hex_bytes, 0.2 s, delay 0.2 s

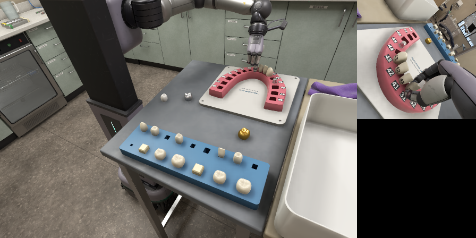R 239 424 714, -1 100 -3, -39 -3 -92, 5, tips 13 27 104, 13 51 106, 6 38 53, -8 36 47. Base. Camera 477, -9 67 74, 99 13 0

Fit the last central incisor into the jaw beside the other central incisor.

80180878A800800800D967FE7D88017FF82F802800800800800800800800800800
